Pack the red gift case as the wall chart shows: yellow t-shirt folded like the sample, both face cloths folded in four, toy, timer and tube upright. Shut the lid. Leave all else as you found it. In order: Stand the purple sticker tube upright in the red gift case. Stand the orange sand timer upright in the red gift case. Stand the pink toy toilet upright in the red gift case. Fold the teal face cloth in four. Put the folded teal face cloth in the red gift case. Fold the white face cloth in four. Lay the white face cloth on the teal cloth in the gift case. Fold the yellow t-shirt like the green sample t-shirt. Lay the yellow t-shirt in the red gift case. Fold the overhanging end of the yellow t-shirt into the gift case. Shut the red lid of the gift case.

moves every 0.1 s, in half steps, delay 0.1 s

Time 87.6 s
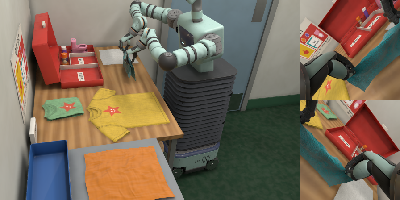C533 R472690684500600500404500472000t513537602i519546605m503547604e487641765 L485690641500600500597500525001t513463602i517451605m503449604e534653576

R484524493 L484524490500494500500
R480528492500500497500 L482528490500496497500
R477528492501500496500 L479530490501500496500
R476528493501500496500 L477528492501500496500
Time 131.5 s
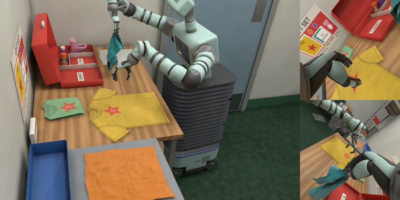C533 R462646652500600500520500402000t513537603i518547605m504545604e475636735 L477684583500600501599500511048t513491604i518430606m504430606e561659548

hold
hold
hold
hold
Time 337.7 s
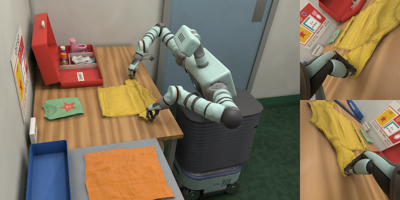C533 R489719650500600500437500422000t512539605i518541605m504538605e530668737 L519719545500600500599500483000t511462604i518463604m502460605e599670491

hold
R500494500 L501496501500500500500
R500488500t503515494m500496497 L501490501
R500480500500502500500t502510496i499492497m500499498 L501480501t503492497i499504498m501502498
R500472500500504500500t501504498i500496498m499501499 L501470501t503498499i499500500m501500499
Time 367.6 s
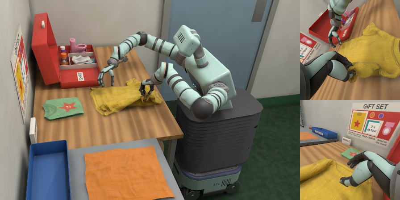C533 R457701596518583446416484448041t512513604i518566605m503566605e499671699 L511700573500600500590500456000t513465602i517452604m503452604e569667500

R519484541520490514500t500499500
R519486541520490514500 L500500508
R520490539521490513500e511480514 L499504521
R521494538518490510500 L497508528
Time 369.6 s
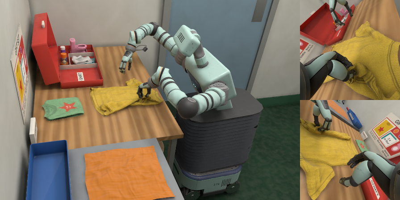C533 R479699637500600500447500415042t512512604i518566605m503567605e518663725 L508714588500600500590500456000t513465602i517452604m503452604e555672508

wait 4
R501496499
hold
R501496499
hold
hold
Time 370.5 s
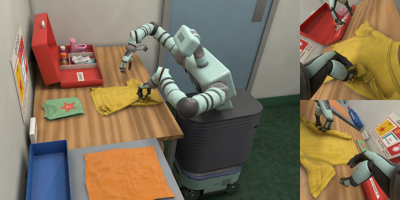C533 R480699637500600500447500415042t512512604i518566605m503567605e518663725 L508714588500600500590500456001t513465602i517452604m504452604e555672508

Lm500502500
L503496500t501498499i500503499m501500500
Lt500505502i501498501m500497501
Lt500509502i501495501m500495501
Lt500510502i500494501m500495501
Lt500507501i500496501
Li500497500m500497500
L503496500t500504500i500497500m500497500
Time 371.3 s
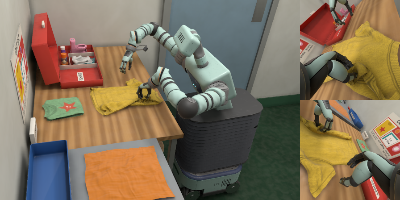C533 R480699637500600500447500415042t512512604i518566605m503567605e518663725 L508714588500600500590500456016t513475604i518446605m504447605e555672508

L504496501t500503500
hold
Lt500503500i500497500m500497500
L503496500t500503500i500497500m500497500
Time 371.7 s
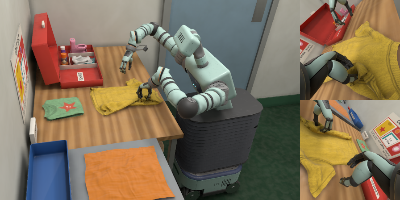C533 R480699637500600500447500415042t512512604i518566605m503567605e518663725 L508714588500600500590500456025t513479604i518442605m504442605e555672508

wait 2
L503496500t500503500i500497500m500497500
Lt500503500i500497500m500497500
L504496499
hold
Lt500503500i500498500m500497500
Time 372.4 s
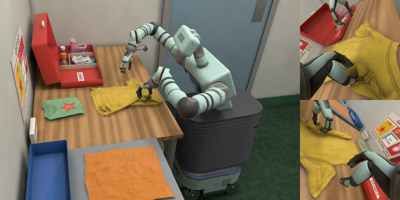C533 R480699637500600500447500415042t512512604i518566605m503567605e518663725 L508714588500600500590500456032t513483604i518438605m504438605e556672507

Lt500504500i500497500m500497500
L504496501
hold
Lt500503500i500497500m500498500
Lt500503500i500497500m500497500
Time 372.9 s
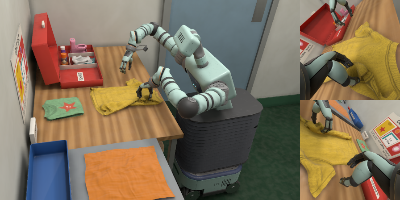C533 R480699637500600500447500415042t512512604i518566605m503567605e518663725 L509714588500600500590500456042t512488604i518433605m503434605e556672507

L503496500
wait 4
L503490500
L503482500t500501500i500499500m500499500
L501470499500504500500
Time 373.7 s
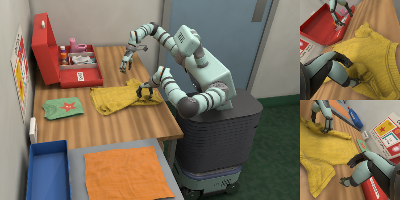C533 R480699637500600500447500415042t512512604i518566605m503567605e518663725 L509713588500600500590500456044t512489604i518433605m503433605e556671508

L501462496500506500500i500499500m500499500
L501466493500508500500i500499500m500499500
L499472490500512500500t500502500i500498500m500498500
L497480486500518500500
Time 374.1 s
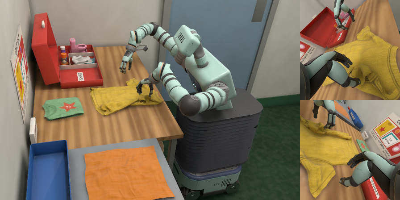C533 R480699637500600500447500415042t512512604i518566605m503567605e518663725 L509707587500600500588500452045t512489604i518432605m503432605e557669507

L497484480501526501500t500502500i500498500m500498500
L494488475501528501500
L491488469500528500500t501502500i500498500m500498500
L488490463500530500500
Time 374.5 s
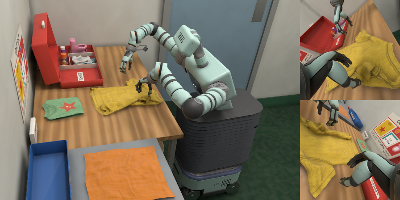C533 R480699637500600500447500415042t512512604i518566605m503567605e518663725 L507703582500600500577500436049t512491604i518430605m503430605e562672503

L487492456500530500500t500502500i500498500m500498500
L484492451499528501500
L483492446499528501500t500502500i500498500m500498500
L483494444500528500500i500499500m500499500
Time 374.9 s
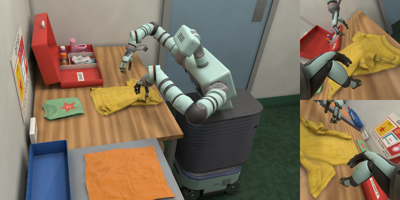C533 R480699637500600500447500415042t512512604i518566605m503567605e518663725 L503702572500600500560500420053t513493604i518428605m503428605e565676500

L481496445500526500500i500499500m500499500
L486496458499520501500
L493498473497512500500t500501500
L499498487
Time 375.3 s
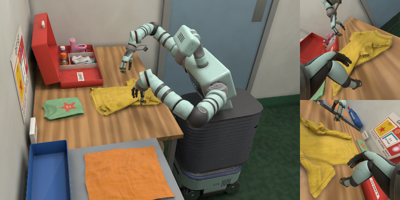C533 R480699637500600500447500415042t512512604i518566605m503567605e518663725 L499701561500600500545501411055t513494604i518427605m503427605e566678499

L500496497500502500500
hold
hold
L499498501501498501500t500501500i500499500m500499500
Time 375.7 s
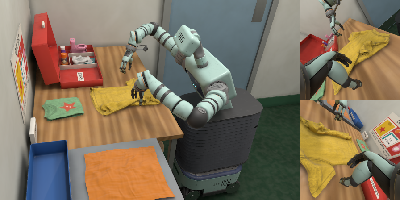C533 R480699637500600500447500415042t512512604i518566605m503567605e518663725 L499701560500600500544500410056t513495604i518427605m503427605e565678499

L492498503507498504500t500502500i500498500m500498500
L484498504513500507500t500503500i500497500m500497500
L477500506516498510500t500502500i500498500m500498500
L475502509520498511500t500504500i500496500m500496500
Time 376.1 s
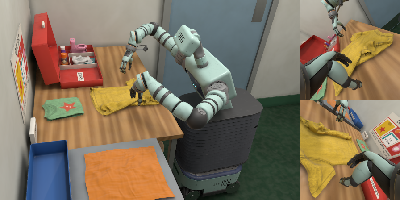C533 R480699637500600500447500415042t512512604i518566605m503567605e518663725 L496702561496600507544508411060t513497604i518424605m503424605e565681499

L476502510523498511500t500502500i500498500m500498500
L477502509521498513500t500506500i500495500m500495500
L477504509521498513500t500502500i500498500m500498500
L480506509523498511500t500506500i500494500m500494500
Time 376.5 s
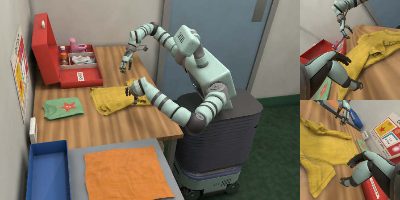C533 R480699637500600500447500415042t512512604i518566605m503567605e518663725 L490703564488597523544526414068t512501604i518420605m503421605e565688499

L484508510523498511500t500502500i500498500m500498500e500534500
L487508510521498513500t500506500i500495500m500494500
L487508510520498511500t500502500i500498500m500497500
L489508511514498508500t500504500i500496500m500495500
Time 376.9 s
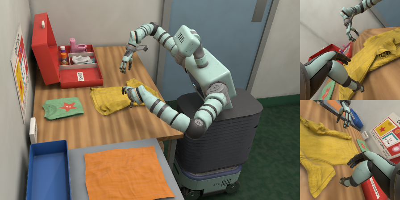C533 R480699637500600500447500415042t512512604i518566605m503567605e518663725 L486705566479590538542544421079t512506604i518415605m503416605e566696499

L493512513509500506500
L496514513m500498500
L497518514503500500500
L497520514
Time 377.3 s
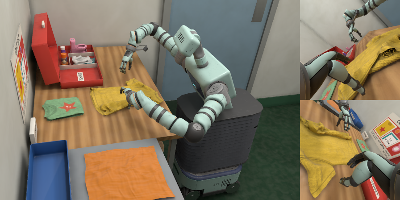C533 R480699637500600500447500415042t512512604i518566605m503567605e518663725 L483708569476587544541550424081t512509603i518414605m503412605e564700500

L497518514
L497512514
L499506513
L496502513
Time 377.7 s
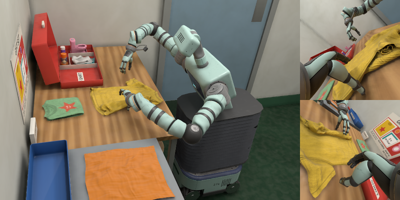C533 R480699637500600500447500415042t512512604i518566605m503567605e518663725 L482712572477587544541550424081t512509603i518414605m503412605e563702501

L494498514
L496496516
L497496514
L497496514
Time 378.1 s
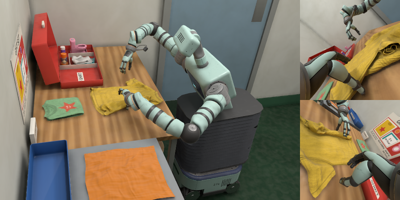C533 R480699637500600500447500415042t512512604i518566605m503567605e518663725 L481713575477587544541550424081t512509603i518414605m503412605e561702503

L497496514
L499498510
L500498506
L501496504
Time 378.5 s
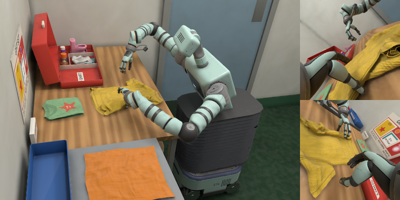C533 R480699637500600500447500415042t512512604i518566605m503567605e518663725 L480713578477587544541550424081t512509603i518414605m503412605e559702504

L501496501
hold
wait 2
L503498500499500501500t500495502i499502501m500501500
L504500499497498500500t500498501i500501500m500502500
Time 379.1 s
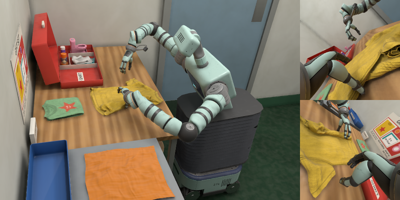C533 R480699637500600500447500415042t512512604i518566605m503567605e518663725 L480713578476587544541550424081t512508604i518414605m503412605e559702504

L504500499496498499500i499500500m500501500
L504500499497498497500t500495501i500503501m500503500
L503500497497498497500t500496500i500504500m500504500
L503500497496498499500i500506500m500505500
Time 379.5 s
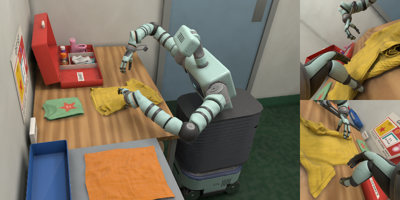C533 R480699637500600500447500415042t512512604i518566605m503567605e518663725 L480714577477588541543547423074t513503605i518418606m503415605e559701503

L504502499496498499500t500496499i500508499m500507500
L504502499i500503499m500505500
L503500497499498499500t500496500i500503500m500505500
L503500497499498499500t500495500i500503500m500505500
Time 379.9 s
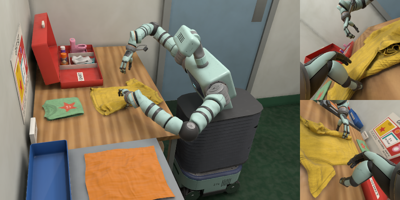C533 R480699637500600500447500415042t512512604i518566605m503567605e518663725 L481714577477589539545545423063t513499604i517424605m503422605e560700503

Lt500495500m500505500
L503498500497500500500t500497500i500501500m500501500
Lt500492500i500505500m500502500
L501496501500500500500t501487500i500508500m500504500
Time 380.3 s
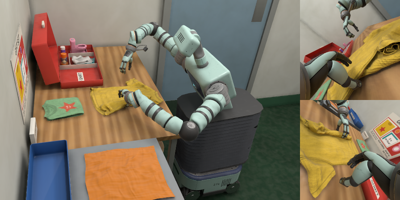C533 R480699637500600500447500415042t512512604i518566605m503567605e518663725 L481715576478590537545543422055t513494605i517427606m503426605e560700503

Lt500498500i500501500m500501500
Lt500504500i500497500
Lm500499500
hold
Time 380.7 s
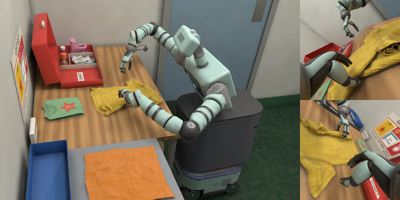C533 R480699637500600500447500415042t512512604i518566605m503567605e518663725 L481715576478590538545544422052t513492605i517428606m503427605e560700503

Lt500502500
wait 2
L503494503
L501490507
L500486508
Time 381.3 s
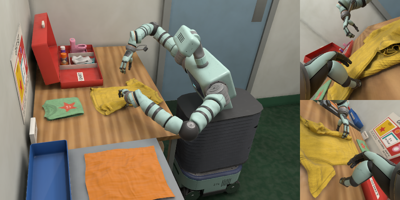C533 R480699637500600500447500415042t512512604i518566605m503567605e518663725 L481714577478590538545544422054t513494605i517428606m503427605e559699503

L499484510
L497484511
L497484511
L496482510
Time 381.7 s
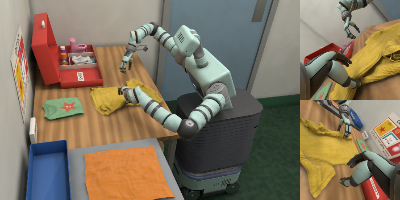C533 R480699637500600500447500415042t512512604i518566605m503567605e518663725 L480711579478590538545544422054t513494605i517428606m503427605e557698505

L494482511
L494482514
L492484514e485490513
L492488514
